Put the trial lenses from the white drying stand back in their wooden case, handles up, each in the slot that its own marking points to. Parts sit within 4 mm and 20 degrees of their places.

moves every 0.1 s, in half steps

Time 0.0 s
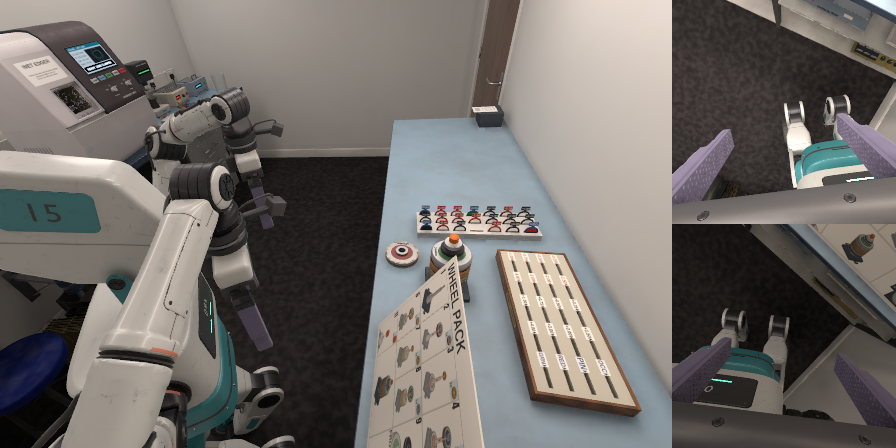C538 R454611336500600501535500406128e445571266 L442609413500600500535500406128e380569445

hold
R500496500 L500496500
R500488500e500488500 L500488500e500488500
R500476500e500474500 L500476500e499474502
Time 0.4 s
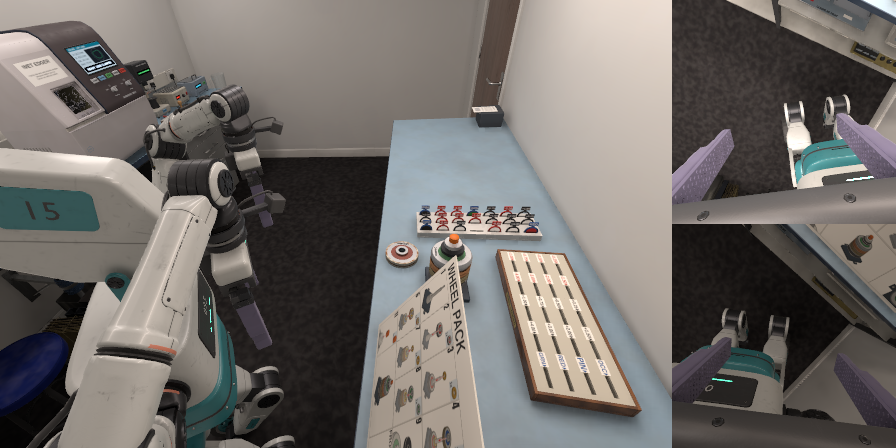C538 R454608336500600500535500406128e445570267 L442607413500600500535500406128e380569444

R500466500e501464498 L500466500e499464502
R500456500e500460500 L500456500e501460498
R500448500e498458504 L500448500e503458495
R500452500e498458504 L500452500e502460496
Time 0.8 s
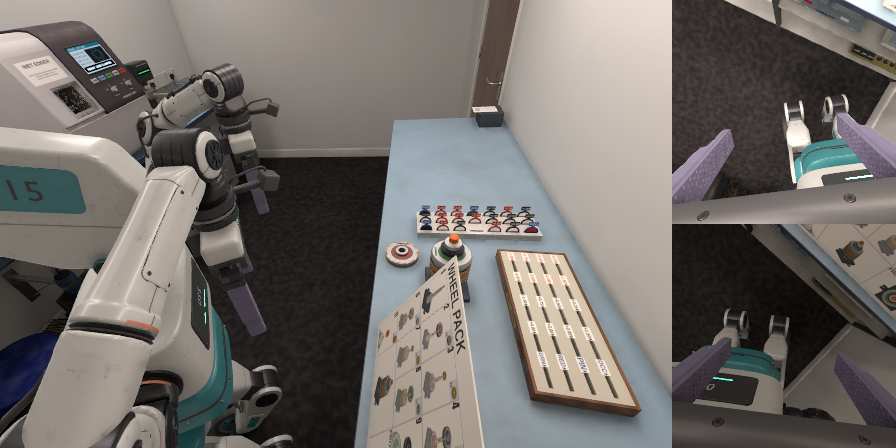C538 R454598336500600501535501406128e444561267 L442596413500600500535500406128e381560444

R500460500e500460500 L500460500e500460500
R500462500e500460500 L500462500e500460500
R500464500e501462498 L500462500e499460502
R500462500e501460498 L500462500e500460500
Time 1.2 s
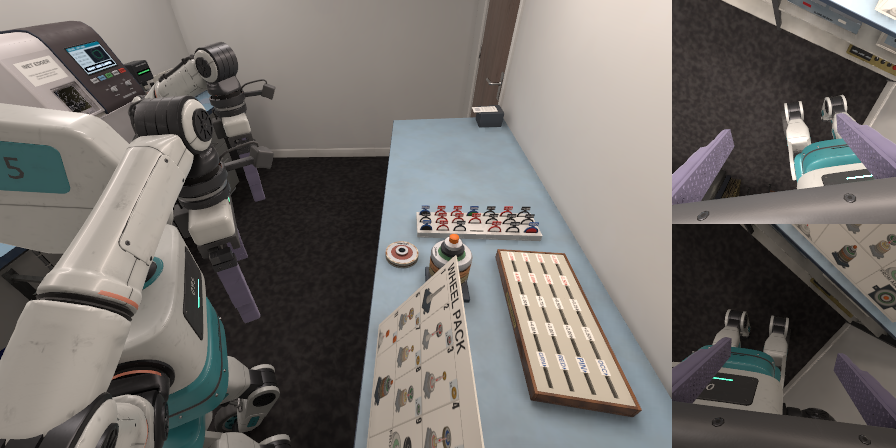C538 R454590336500600500535500406128e444552267 L442588413500600500535500406128e381551444

R500460500e500460500 L500460500e500460500
R500458500e500460500 L500460500e500460500
R500460500e500460500 L500460500e500460500
R500462500e500460500 L500462500e500460500
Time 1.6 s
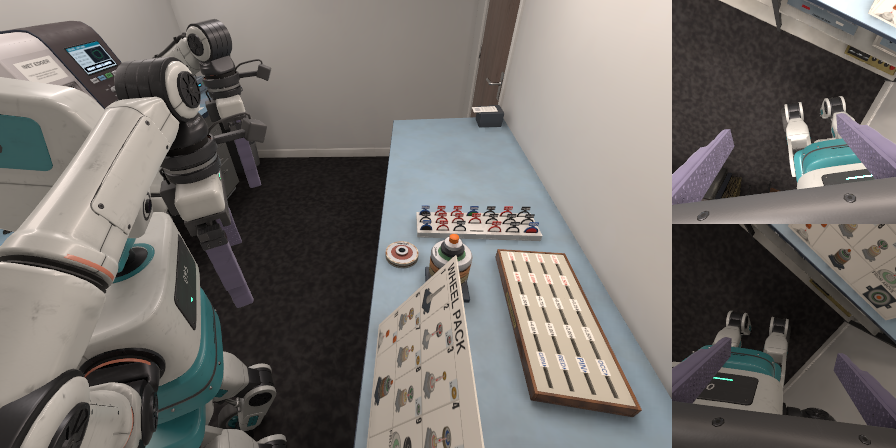C538 R454580336500600501535500406128e444543267 L442579413500600500535500406128e381542444

R500462500e500460500 L500460500e500460500
R500460500e500460500 L500460500e500460500
R500460500e500460500 L500462500e500460500
R500462500e500460500 L500462500e500460500
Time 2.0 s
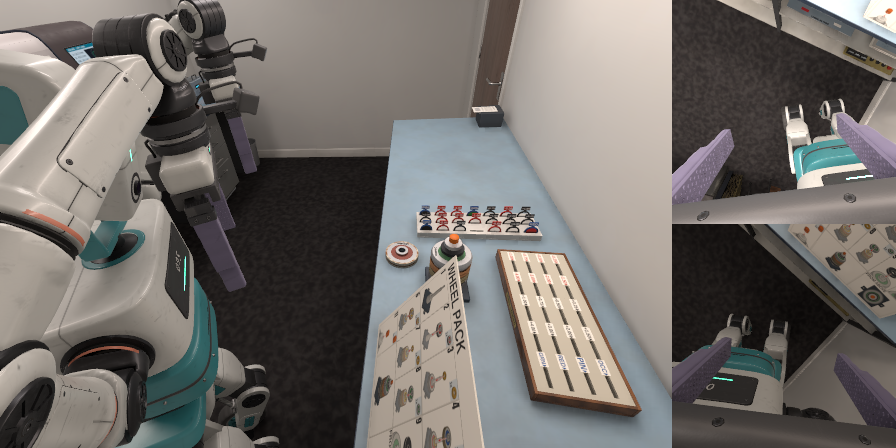C538 R454571336500600500535500406128e444534267 L442570413500600500535500406128e380533444

R500466500e501462498 L500466500e499462502
R500476500e503466495 L500476500e497466505
R500488500e502480496 L500488500e498480504
L500496500
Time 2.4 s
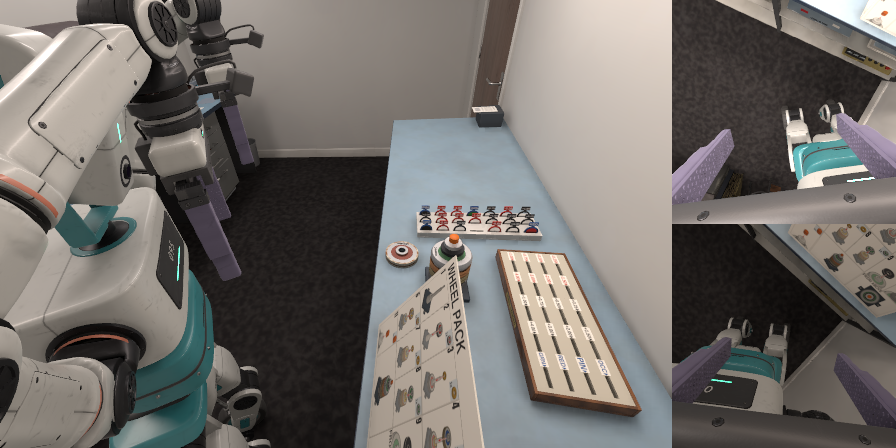C538 R454567336500600500535500406128e445527266 L442565413500600500535500406128e380526445

hold
hold
hold
B501500501
B504500506
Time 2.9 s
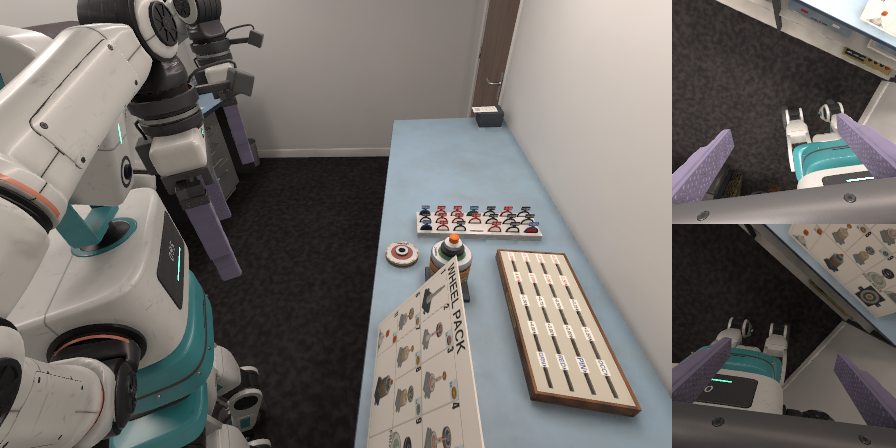C538 R454567336500600501536500407128e445527267 L442565413500600500536500407128e380526445

B510500515
B517500525
B524501535
B530501544
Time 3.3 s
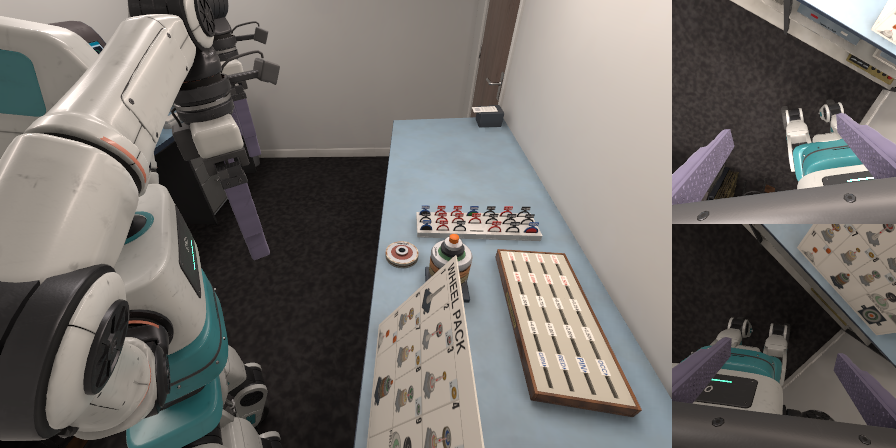C538 R462567346500600501544501410128e457527274 L444565421500600500544500410128e379526447

R501500503 L500500504 B536502552
R501500503 B540502559
B544503565
B548503570
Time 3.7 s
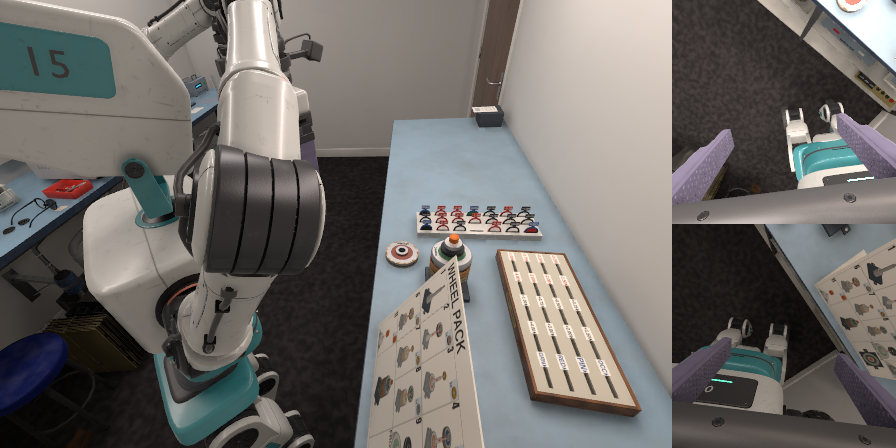C538 R477567370500600501560501420128e484527297 L445565441500600500560500420128e377526454

B550503574
B552504577
B553504578
L497500501 B553504578
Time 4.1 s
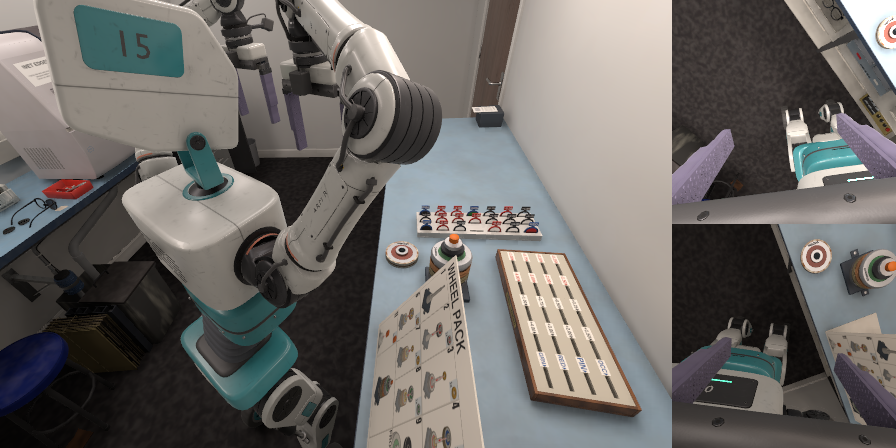C538 R489567404500600500577500436128e513527334 L441565465500600500577500437128e372526461

R499500502 B551504577
B550504574
B547503570
B544502565
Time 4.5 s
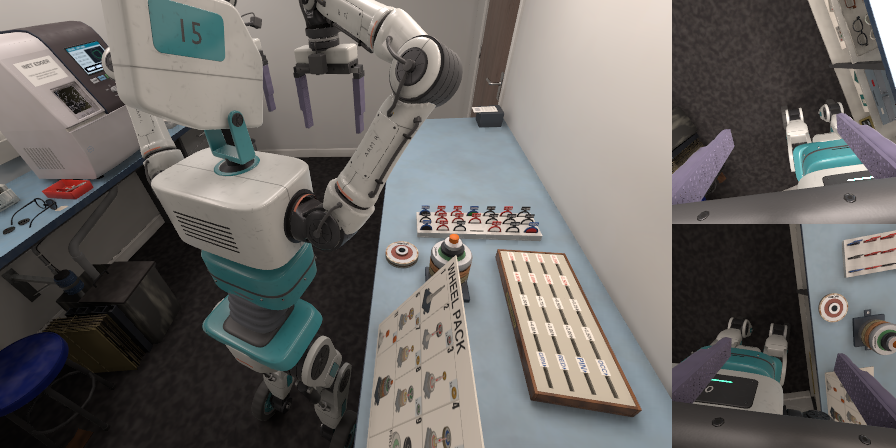C538 R493567438500600500590500455128e531527376 L431565486500600500590500456128e365526467

B540502559
B535502551
B529501543
B523501534
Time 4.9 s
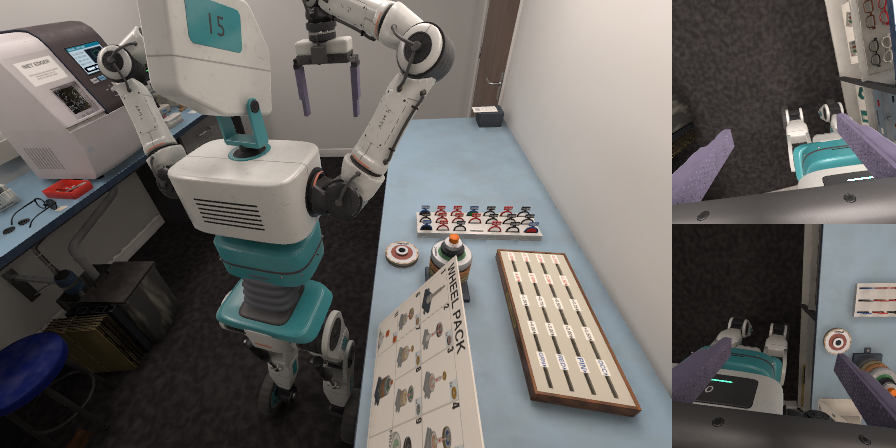C538 R491567461500600500595500469128e539527407 L423565499500600500595500470128e360526470

L502498496 B516501525
B510500515
R500498496 L501500498 B504500507
B500500511
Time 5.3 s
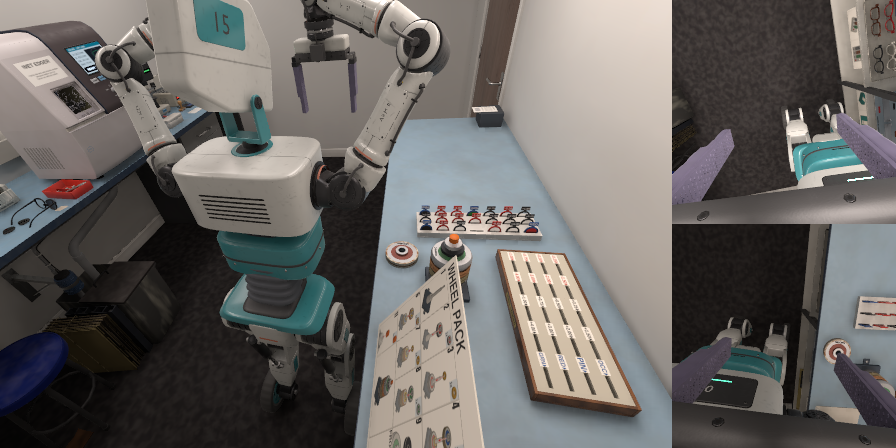C538 R489567466500600500596500474128e540527418 L420565502500600500596500474128e358526470

B499500523
B500500529
B500500521
hold
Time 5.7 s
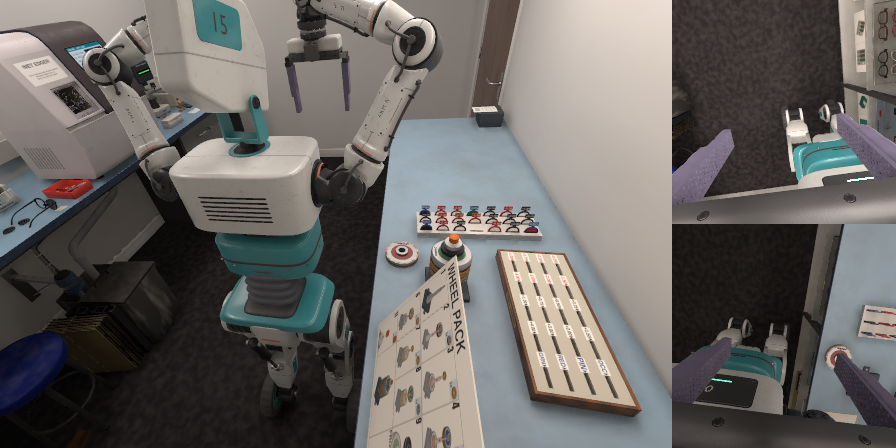C538 R485567469500600500598500480128e539527424 L413565500500600500598500480128e354526464

hold
hold
hold
hold
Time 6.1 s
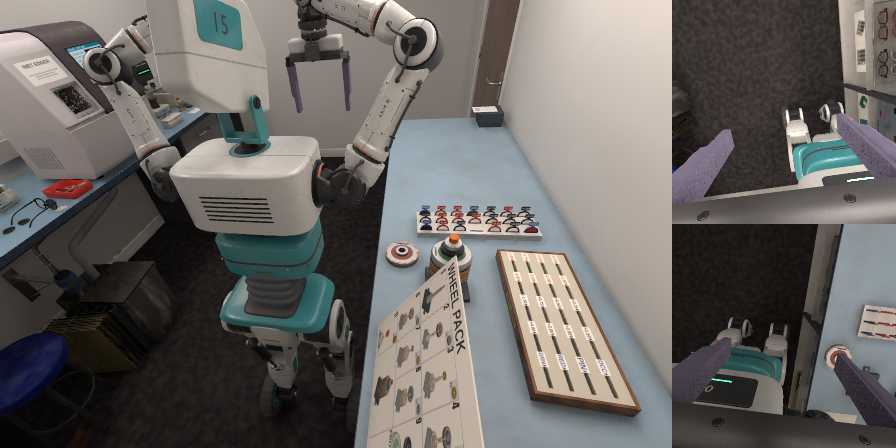C538 R485567469500600500598500480128e539527424 L414565500500600500598500480128e354526465

hold
hold
R532512502504504515500e556540498
R562522505510508529500e604576484
R568522502512510535500e604590473
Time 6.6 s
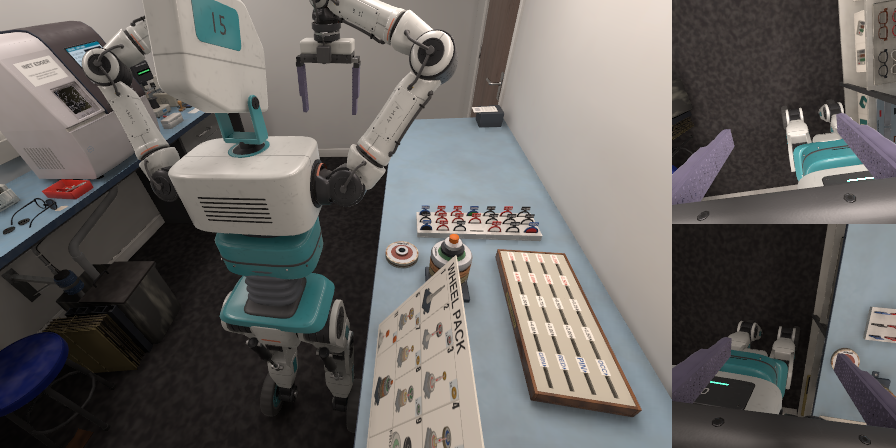C538 R492569470489599504597512477128e551536423 L414565500500600500598500480128e354526464

R551514496513512533500e585586468
R534506490512516530500e567582468
R525498485510518529500e551576467
R520488481510520529500e540570468
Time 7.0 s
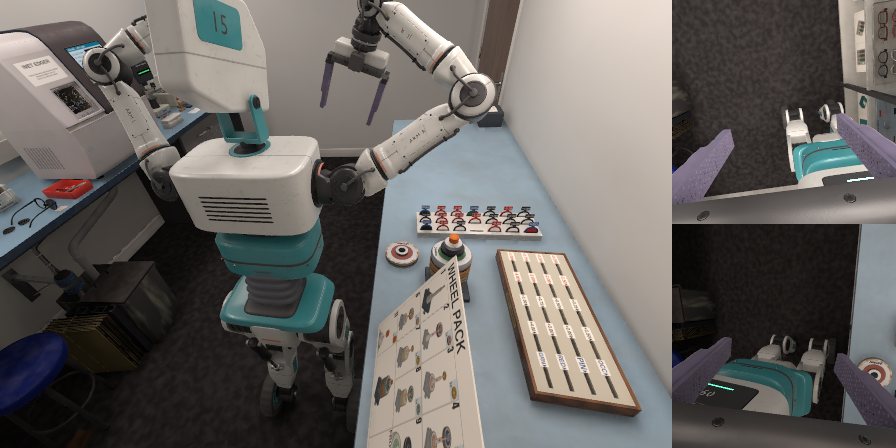C538 R501571468466593516587538469128e567554415 L414565500500600500598500480128e354526465

R514480476508520529500e531560468
R505470467507520528500e523552471
R498460459507520528500e518546473
R493450450503520530500e513538477
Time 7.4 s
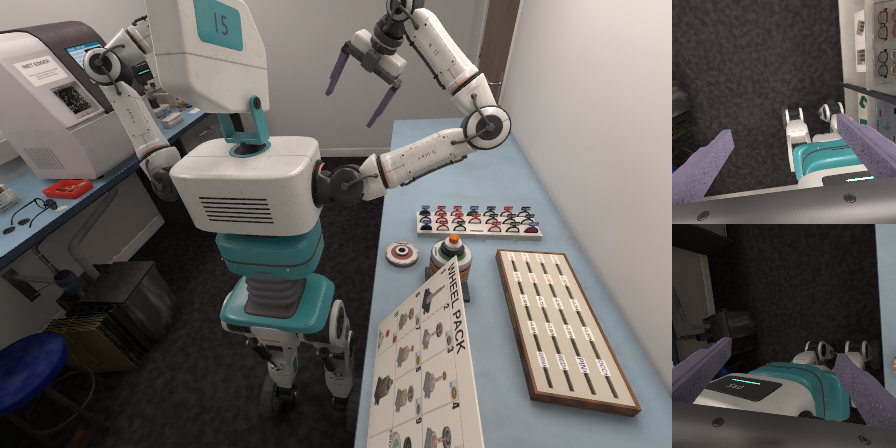C538 R503565461450581529570558459128e572567408 L414565500500600500598500480128e354526465

R489444439500518531500e510530480
R483442425499514530500e506522483
R477440415498512528500e502510487
R474444407495508524500e500502491
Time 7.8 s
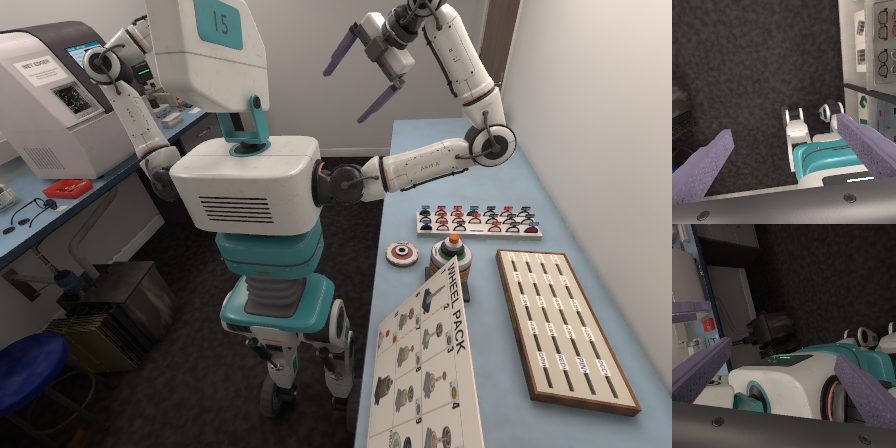C538 R499552445436568536549572451128e574572405 L414565500500600500598500480128e354526465

R474452403493502523500e498498495
R475460401490498520500e497492501
R476466397489496514500e496484505
R478476394488494510500e495480506
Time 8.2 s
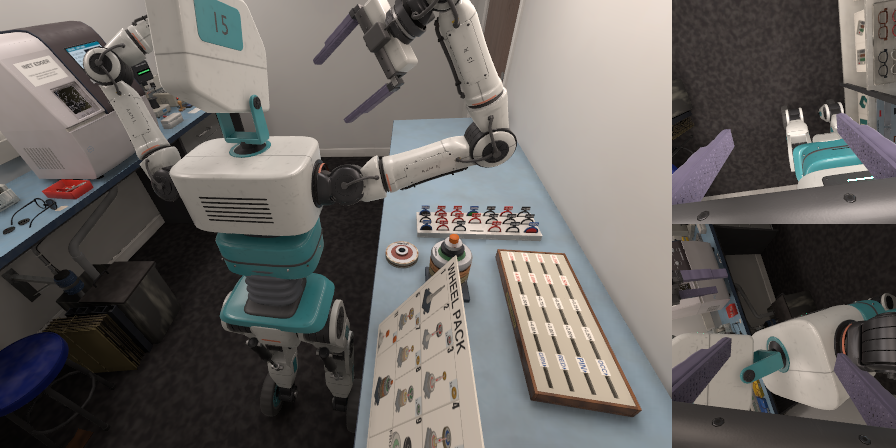C538 R494542422427560533538575446128e573570404 L414565500500600500598500480128e354526465

R480484390488492507500e493476505
R485492388485490504500e492476507
R491500387484488501500e490472511
R495508386484486497500e489470513
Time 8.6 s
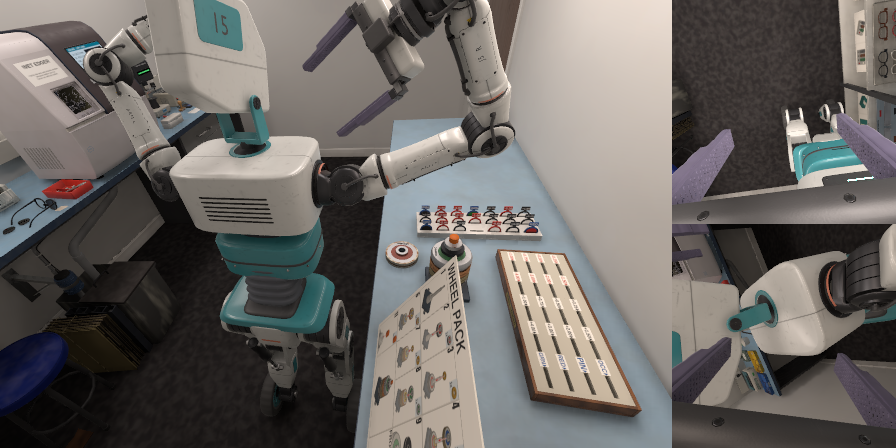C538 R491540397423560523538571441128e571565405 L414565500500600500598500480128e354526465

R503514388483486494500e489468514
R512522388483486489500e486466515
R519530392482486487500e483462521
R529536394482484482500e481462520
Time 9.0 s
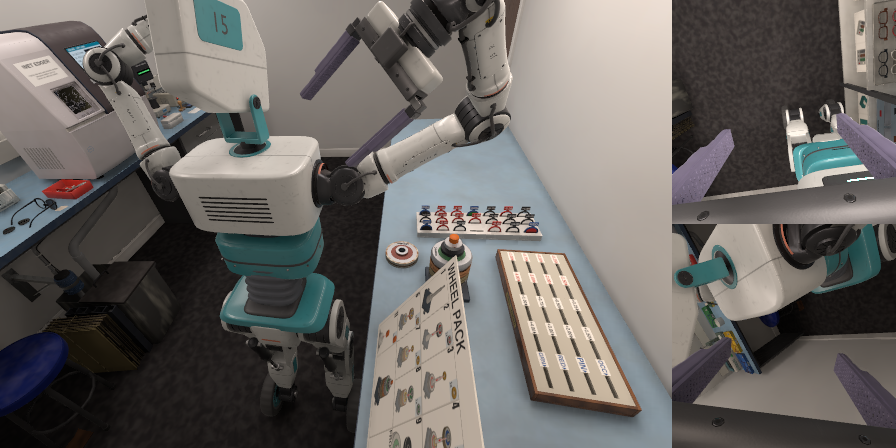C538 R493545373426567508548561437128e568557409 L414565500500600500598500480128e354526465

R540540399481484480500e481464517
R552544407483486476500e481468517
R562548412484484472500e484474515
R574550425485484471500e490484511
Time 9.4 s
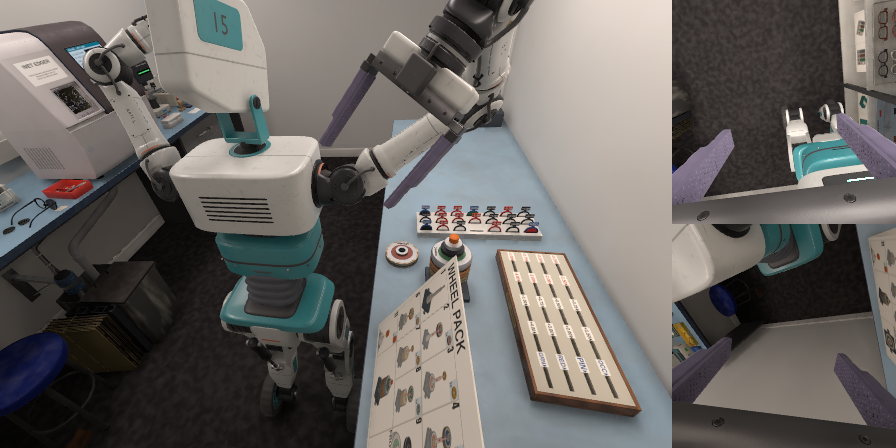C538 R504555352439579492564543436128e565551411 L414565500500600500598500480128e354526465

R586550437484484468500e491486518
R596548453484484468500e497498525
R603546472486482469500e504510529
R603548494490478471500e502512550
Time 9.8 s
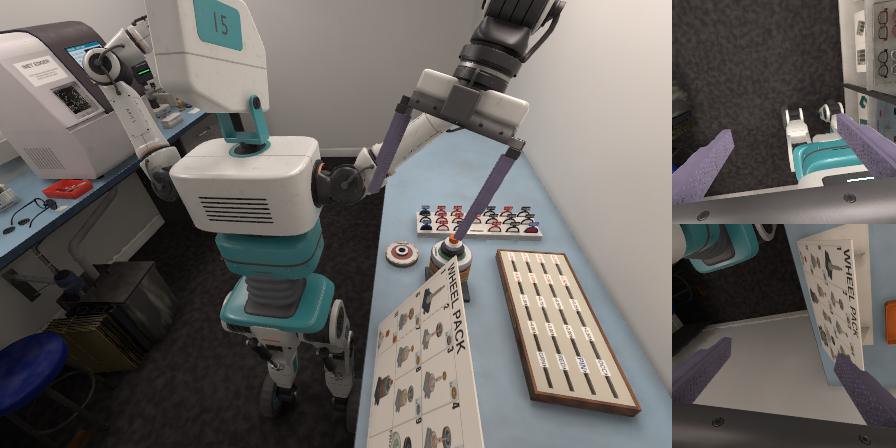C538 R525566341460589477578521441128e565551416 L414565500500600500598500480128e354526464

R602548514493474472500e501516567
R594552535498472477500e489512582
R585556550502470481500e485514586
R579560558509468482500
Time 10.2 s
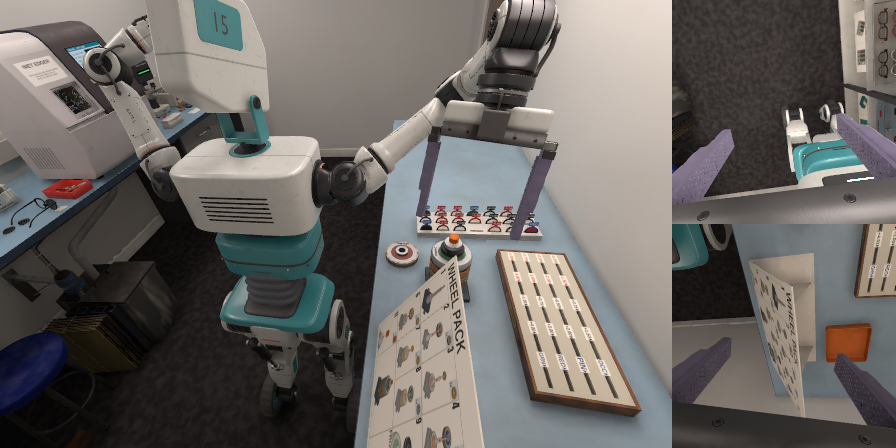C538 R546579348480593469591505458128e563555432 L414565500500600500598500480128e354526464

R574562563513470482500
R572562566519472483500
R570560572523474485500e462484551
R566558574525478485500e459476543
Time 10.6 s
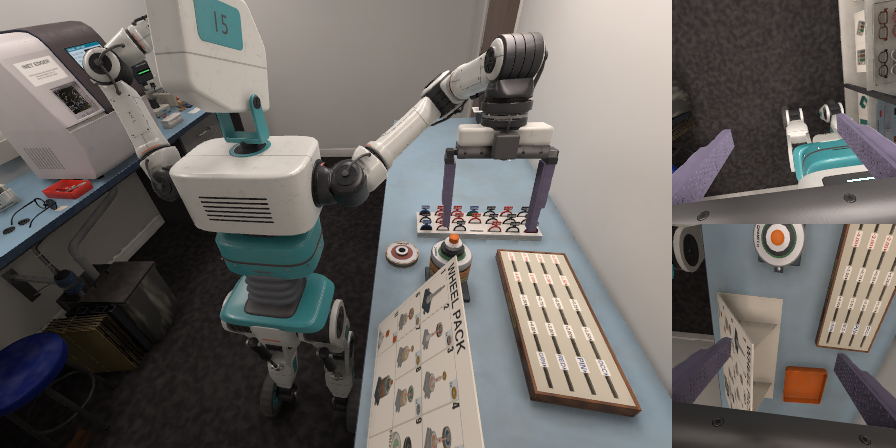C538 R562593362498598479598498479128e558556445 L414565500500600500598500480128e354526464

R564556578528482484500e468480529
R563554582531486486500e465470521
R561550585533490487500e467470513
R559546589533492487500e480484508
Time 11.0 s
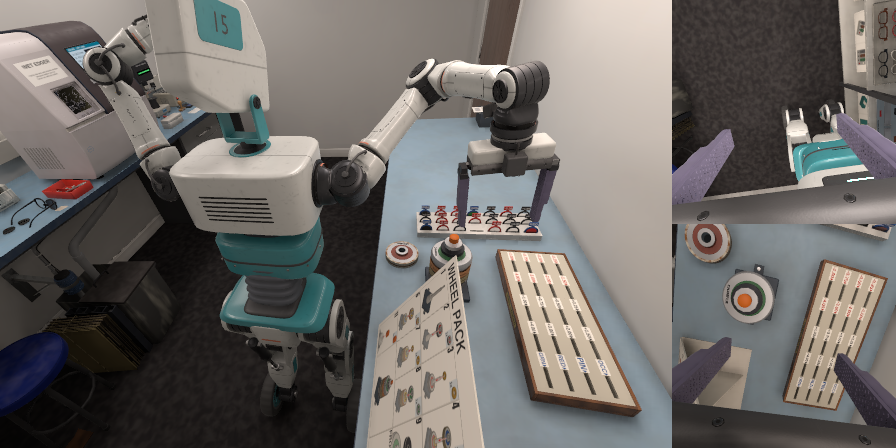C538 R576605381509600502599492489128e551551451 L414565500500600500598500480128e354526464

R556544591534494490500e479478503
R550544593535498492500e474468499
R547542596536502495500e483478498
R541538598535504497500
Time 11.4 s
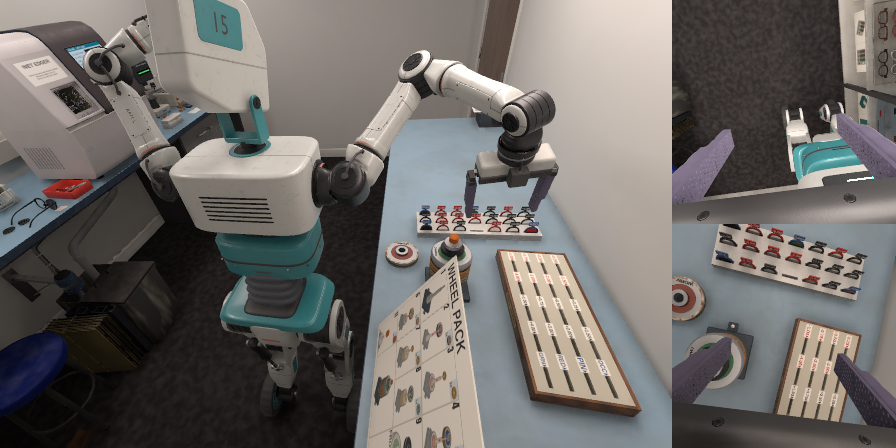C538 R587615402514595528599489488128e547547451 L414565500500600500598500480128e354526464

R538538601535504497500
R533538602534506499500
R529538601534508503500
R525538601533510505500
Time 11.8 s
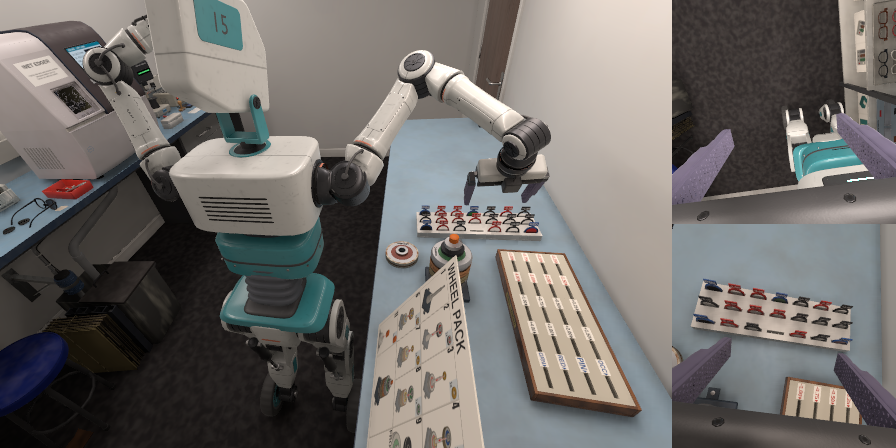C538 R595624425515585551598494481128e546547452 L414565500500600500598500480128e354526464

R520534596530512506500
R510520558518508504500
R503506517506502501500
hold
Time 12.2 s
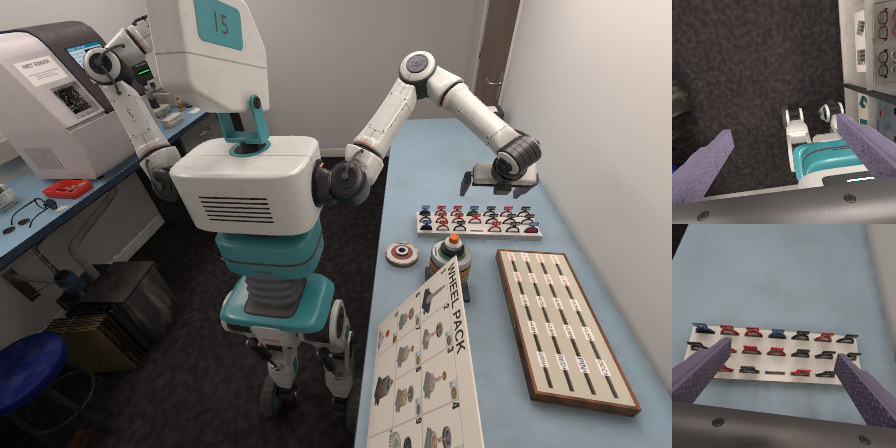C538 R597629438515577562597500476128e546547453 L414565500500600500598500480128e354526465

hold
hold
hold
R519512494488500501460
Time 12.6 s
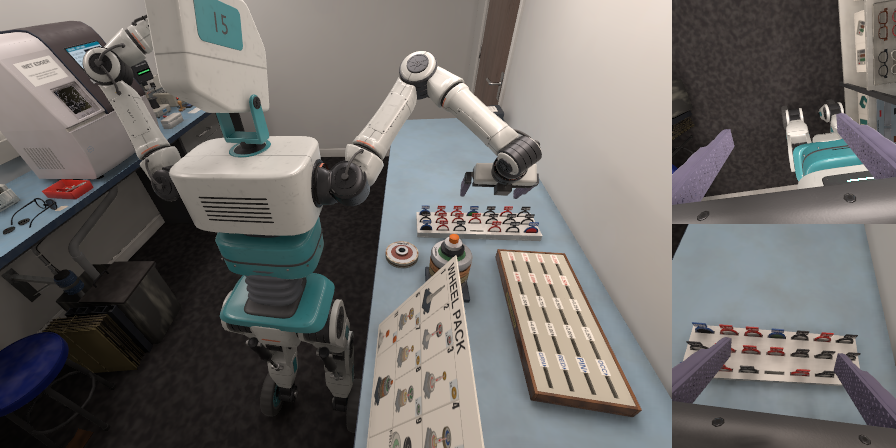C538 R598629438515578561597500476128e546547453 L414565500500600500598500480128e354526465

R539526492477498502460
R556534498472498502460
R568538502472498502460
R572542502474496503460
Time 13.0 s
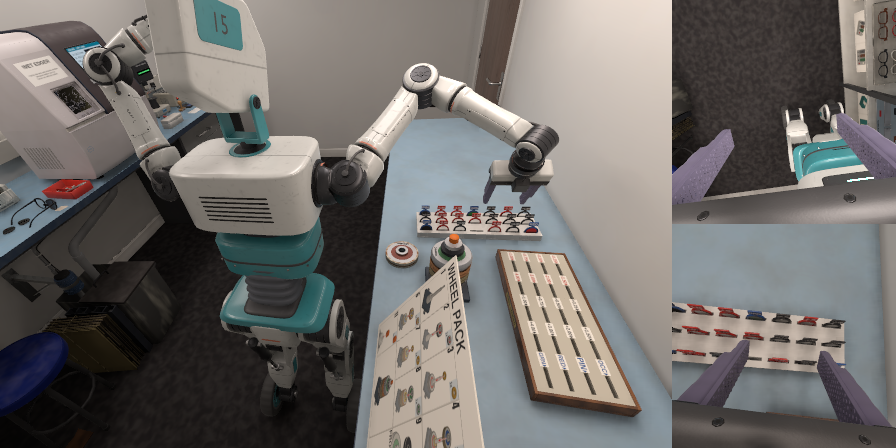C538 R611636438512589544598497478075e548555457 L414565500500600500598500480128e354526464

R572548497478496505460
R556552494477496507472
R535552492472496507500
R517548493472496507500
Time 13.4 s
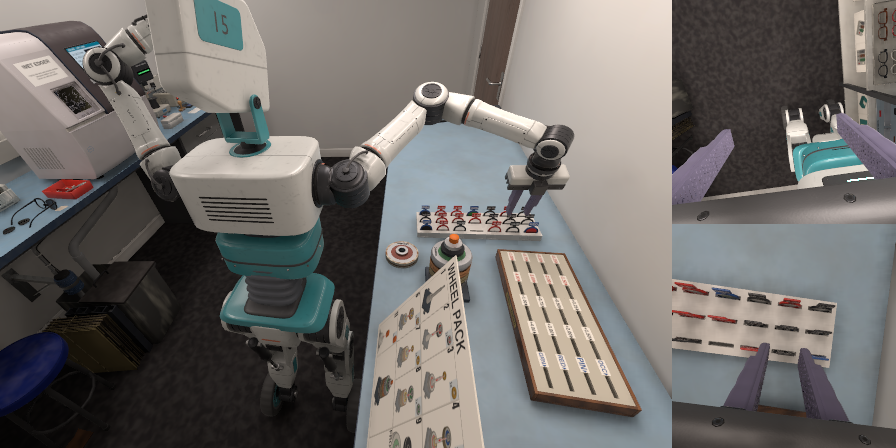C538 R621648437505596526598499483036e555566457 L414565500500600500598500480128e354526464

R506540496478498505500
R503522499488498503500
R500506500
hold
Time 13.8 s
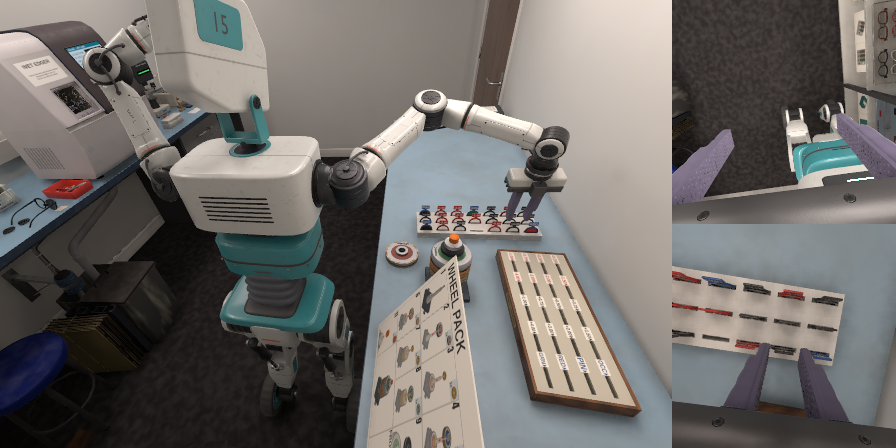C538 R622652436503598518599500484036e555572460 L414565500500600500598500480128e354526464

hold
R500516500501502498500
R501532498
R501530498
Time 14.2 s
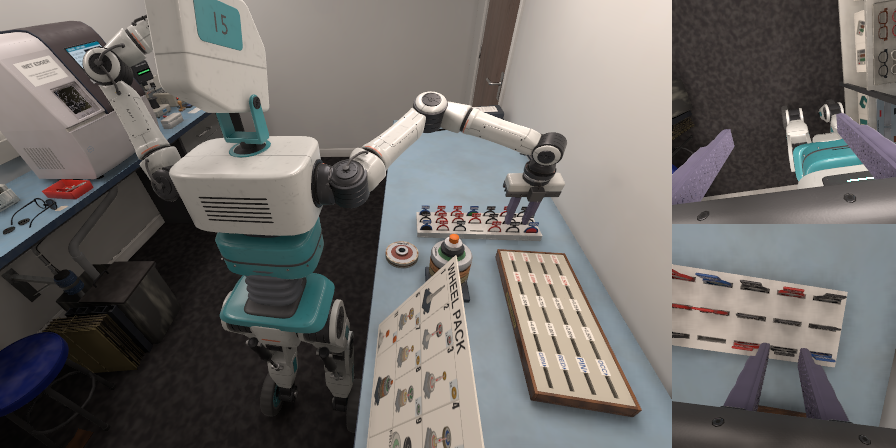C538 R622656436504598519599500483036e555573460 L414565500500600500598500480128e354526464

R500522500500500500464
R500512500
hold
hold
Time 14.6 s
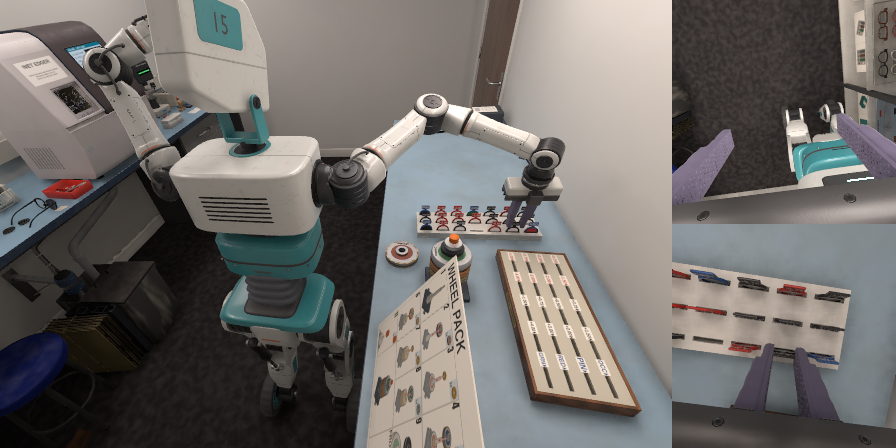C538 R622658436504598519599500483025e556574460 L414565500500600500598500480128e354526465

hold
hold
R500496500
R500476500
R500452500
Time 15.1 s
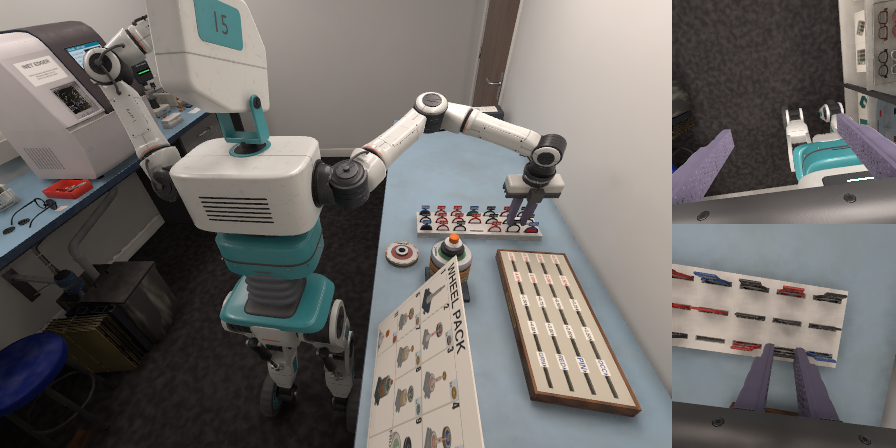C538 R622655436504598519599499483025e556573460 L414565500500600500598500480128e354526465

R498434499500506500500
R498426495502512501500
R494426484504524502500
R489430472504536500500
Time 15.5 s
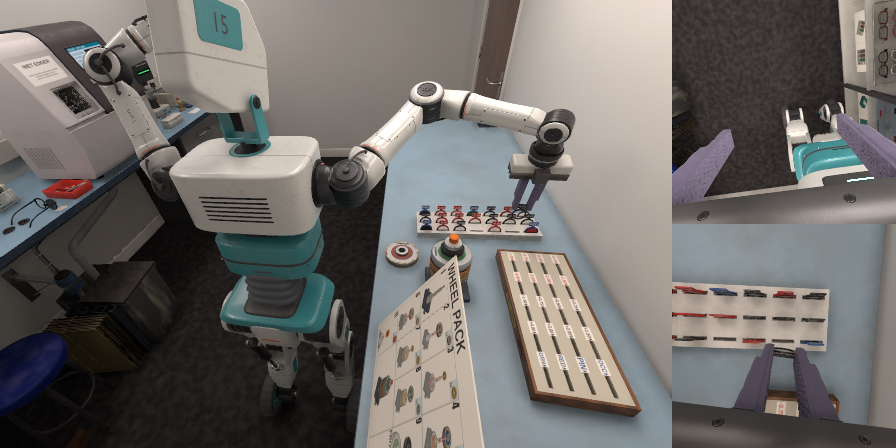C538 R621639433506598520595500469025e553566459 L414565500500600500598500480128e354526465

R483434456504544500500
R479438443504548500500
R476444435504552500500
R474448430504556497500
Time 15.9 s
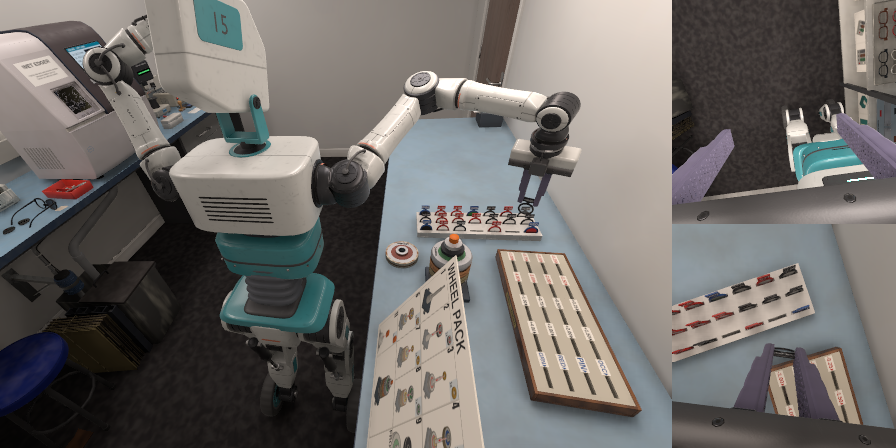C538 R616625420515597519576501435025e550560458 L414565500500600500598500480128e354526465

R474452430504556497500
R474454430504556497500
R473456427504556497500
R473458427504556497500
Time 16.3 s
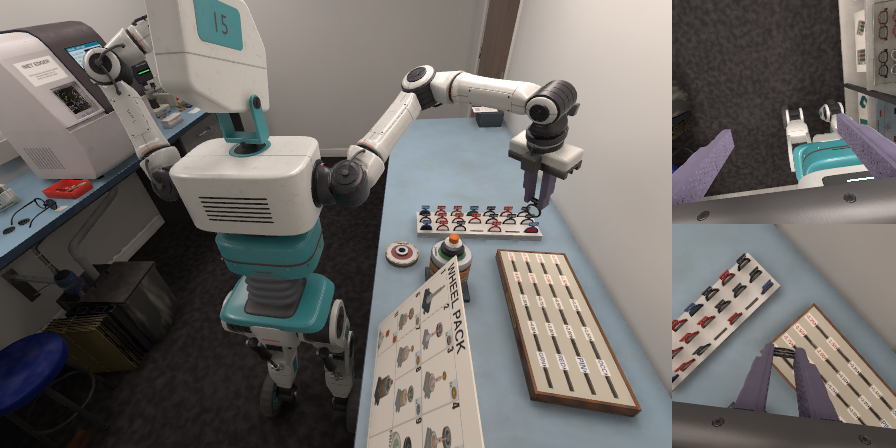C538 R610615404526596513541501409025e549556457 L414565500500600500598500480128e354526465

R472460424502556496500
R472462424502556496500
R472464424502554496500
R472468424500550496500
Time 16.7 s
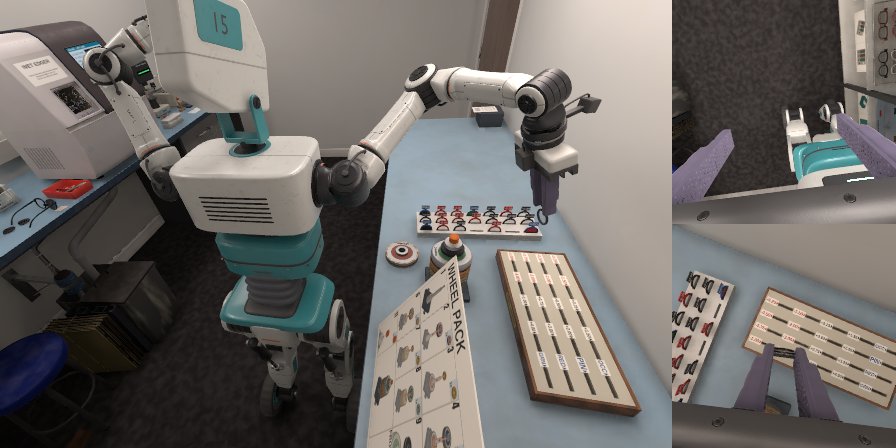C538 R604606387532595503500503400025e551555454 L414565500500600500598500480128e354526465

R474472430500544496500
R476472435499540497500
R477476438499536497500
R481480444499530497500
